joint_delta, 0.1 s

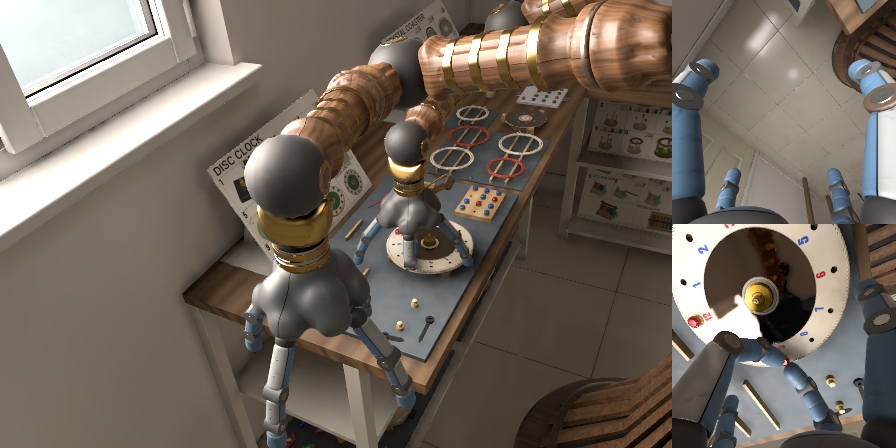R joints 20 62 -105 99 60 -82 -25, 543 60 50, 0 0 -100, -34 94 0, 6, tips 0 -12 164, 116 0 177, 0 14 164, -115 0 177. L joints -18 74 88 124 -77 -101 -14, 446 550 291, 0 0 -100, 0 -100 0, 195, tips 0 110 179, 110 0 179, 0 -110 179, -110 0 179. Torso joints 434. Camera 141 940 867, 45 -67 -59, -87 -48 -11

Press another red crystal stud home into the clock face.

R500499499499499501499494t500507495i500500500m500491493r500500500
